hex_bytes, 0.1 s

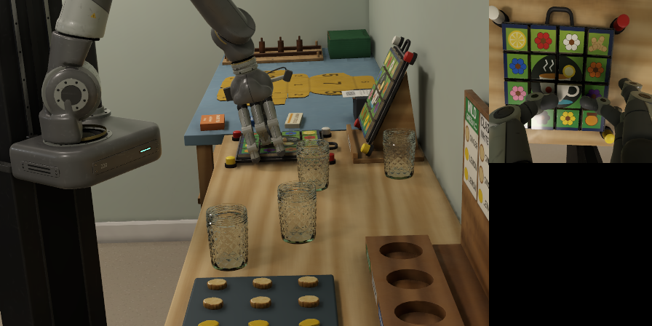R 28 528 1881, 25 97 -1, -6 0 -100, 35, tips 0 -32 159, 30 95 177, 0 26 160, -30 94 176. Base. Camera 563, -2 30 96, 100 6 0

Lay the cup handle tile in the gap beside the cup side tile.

7FA805817800800800DDE800800800800800800800800800800800800800800800
